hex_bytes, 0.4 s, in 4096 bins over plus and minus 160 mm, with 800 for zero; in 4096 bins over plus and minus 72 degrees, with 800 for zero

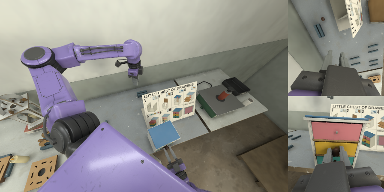R 147 684 79, -38 0 93, 90 -23 37, 24. L -51 444 428, 0 100 1, -21 1 -98, 24. Base. Camera 770, 0 81 58, 100 0 0

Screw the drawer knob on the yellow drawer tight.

8008008007FE7FC291961800800800800800800BF4800800800
